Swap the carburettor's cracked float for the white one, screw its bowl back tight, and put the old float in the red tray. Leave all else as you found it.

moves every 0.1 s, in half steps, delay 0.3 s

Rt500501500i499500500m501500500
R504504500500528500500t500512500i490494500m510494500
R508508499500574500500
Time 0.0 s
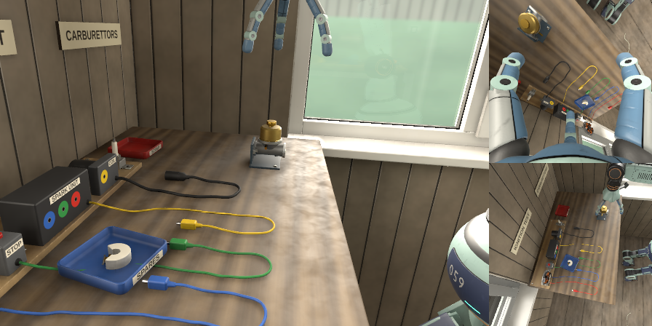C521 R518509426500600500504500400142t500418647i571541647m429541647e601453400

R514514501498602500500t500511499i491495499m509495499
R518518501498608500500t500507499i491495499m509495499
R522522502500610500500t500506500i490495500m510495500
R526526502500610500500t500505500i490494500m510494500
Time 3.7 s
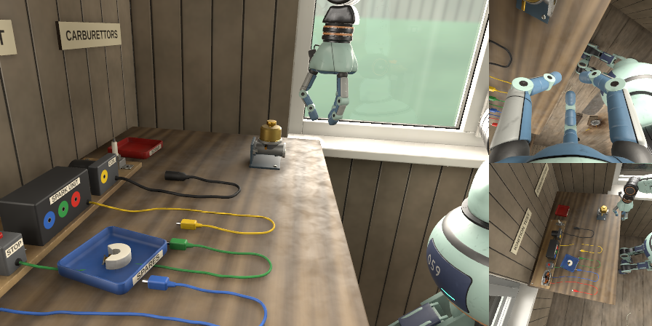C521 R544543438500600500598500479033t500475646i521512647m479512647e616447401

B527466500
B524469500
B522472500
B518477500
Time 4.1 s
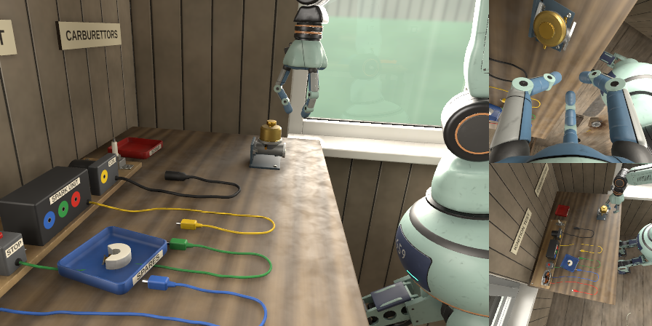C521 R531543452500600500598500479033t500475646i521512647m479512647e604447416

B513483500
B509488500
hold
hold
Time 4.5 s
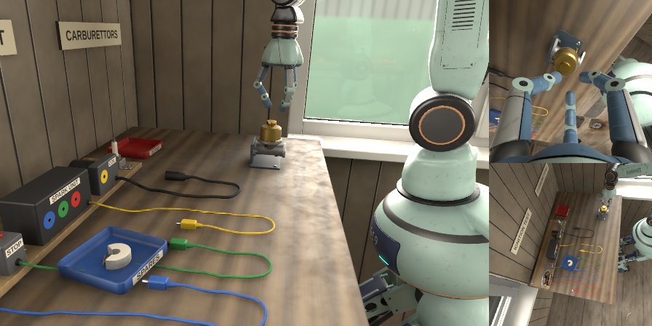C521 R521543465500600500598500479033t500475646i521512647m479512647e593447428

hold
hold
hold
hold
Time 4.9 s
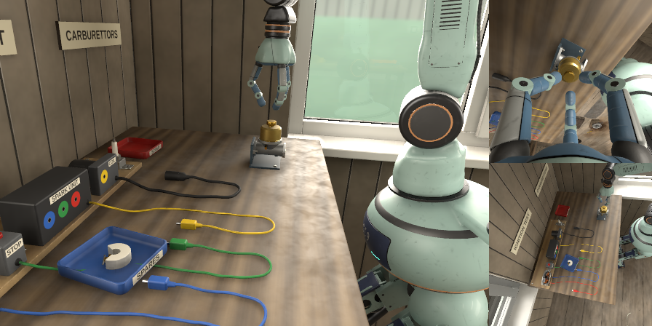C521 R519543467500600500598500479033t500475646i521512647m479512647e591447431

hold
R499510492500502500500
R497518488500504500500
R497514490500504500500
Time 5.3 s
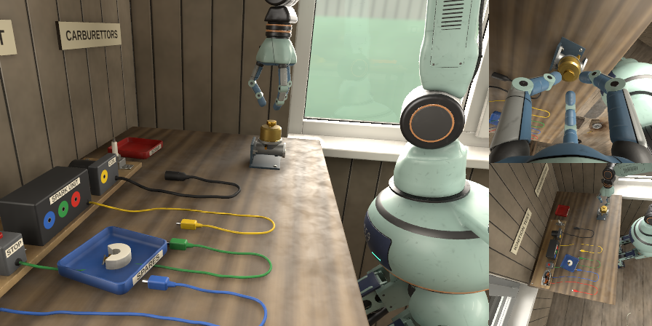C521 R519543467500600500598500479033t500475646i521512647m479512647e591447431

hold
hold
R500500500
hold
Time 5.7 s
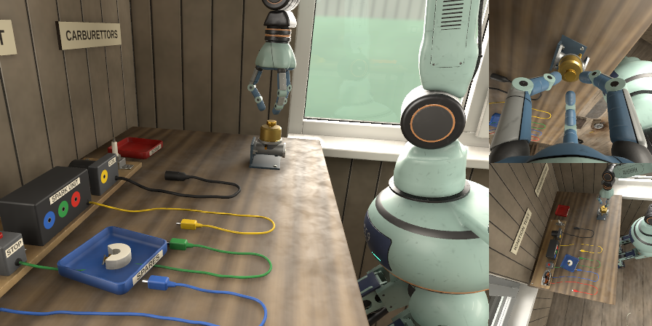C521 R518546465500600500597500476033t500475646i521512647m479512647e591447431

hold
R500512498
R502526498
R500532498
R500532498
R500526500
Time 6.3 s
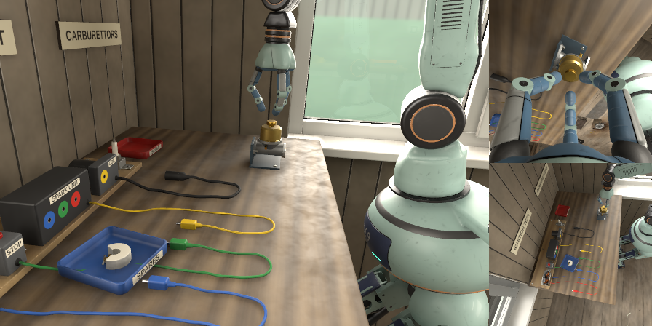C521 R519548465500600500597500476033t500475646i521512647m479512647e590448432

R500518500
R500512500
R500508500
hold
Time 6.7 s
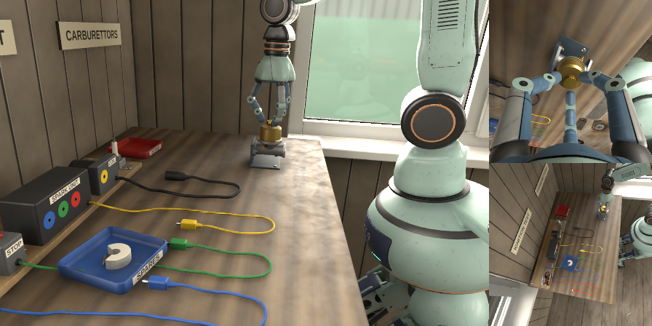C521 R519553465500600500597500476033t500475646i521512647m479512647e587448433

hold
R500500500
R500496500t500505500
hold
hold
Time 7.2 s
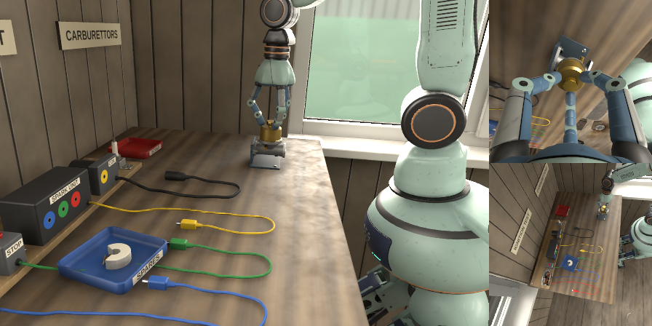C521 R519555465500600500597500476035t500475646i522512647m478513647e587448433

Rt500505500
hold
Rt500505500
Rt500502498i495498498m505497498
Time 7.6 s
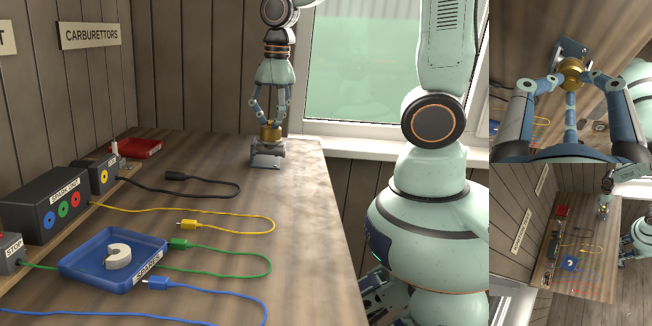C521 R519554465500600500597500476031t500480646i522512647m478512647e587448433

Rt500508496i488493495m512493495
Rt500514492i480489490m520489490
Rt500518491i479488488m521488488
R502498500500498498500t500517491i482490489m518490489
R502498500500488498500
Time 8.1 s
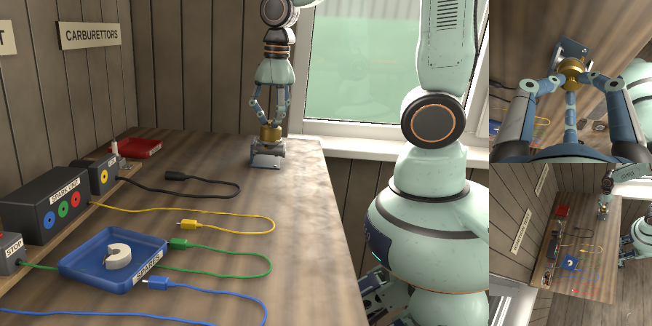C521 R518554465500600500597500476022t500483646i517510645m483510645e587448433

R502498500500478500500i483491490
R502498500500474500500m518490489
R502498498500472500500i484490490
R502498498500472500500
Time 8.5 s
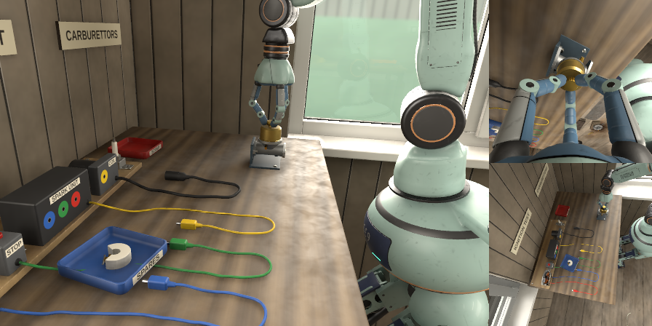C521 R518555465500600500598500482017t500484646i514509644m485508644e587448433

R502498498500472500500i486488490m519493489
R502498498500472500500
R502498498500470500500t500517491i487486490m520495489
R502498498500470500500
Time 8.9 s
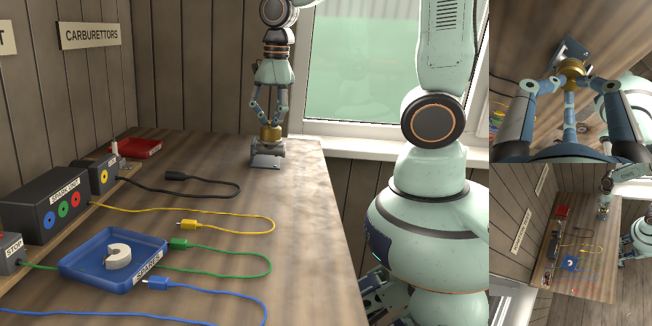C521 R518555465500600500600500502017t500484646i512510644m484506644e587448433

R502498498500470500500i488484490m521496489
R502498498500468500500
R502498498500462500500i489483490m522497489
R502498498500454500500
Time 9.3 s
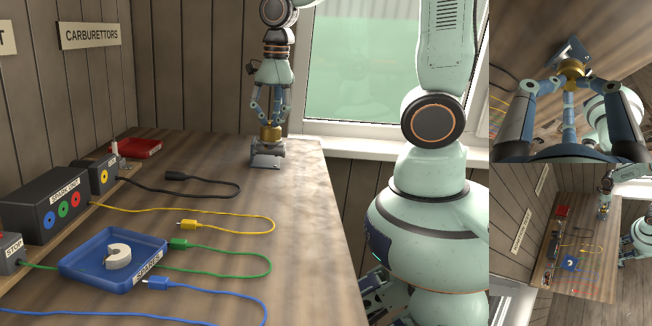C521 R518555465500600500597500523017t500484645i512511644m483505644e587448433

R502498500500444500500
R502498502500430500500
R500498502500416500500i483488489m516491490
R500498502500402500500
